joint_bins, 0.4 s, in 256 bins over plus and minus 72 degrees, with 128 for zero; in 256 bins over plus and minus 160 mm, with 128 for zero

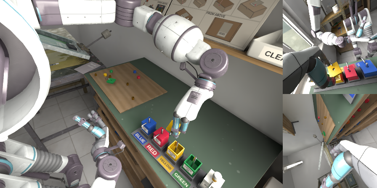R joints -6 44 -32 128 120 -39 37, 224 25 908, -29 82 50, 51 57 -64, 119, tips 21 -14 152, 30 130 154, 6 130 155. L joints 109 1 -102 85 128 -70 -86, 491 -266 957, -1 -1 -100, 93 36 -2, 27, tips 22 -25 153, 22 -90 155, 9 -56 78. Torso joints 494. Base. Camera 171 -463 1395, 45 63 -63, 83 -56 3

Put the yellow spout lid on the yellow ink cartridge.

128 128 128 128 128 128 128 255 128 128 128 128 128 128 128 128 128 117 118 135 116 117 111 116 26 128 128 128 128 128 128 128 128 128 129 128 128 128
